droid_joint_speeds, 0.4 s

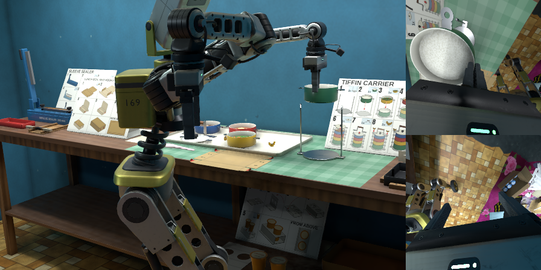R joints 118 12 69 104 60 96 58, 160 -553 1116, 0 0 -100, 0 -100 0, 110. L joints 113 45 -105 74 -74 96 1, 520 299 1051, -1 -1 -100, -44 -90 1, 4. Torso joints 390. Base. Camera 279 -1590 1349, -9 97 -23, 100 8 -5

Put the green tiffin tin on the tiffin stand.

[0.00, 0.00, 0.00, 0.00, 0.00, 0.00, 0.00, 0.00, -0.13, 0.07, -0.10, 0.19, -0.10, -0.26, 0.09, 1.00, -0.001, 0.000, 0.000, 0.000]
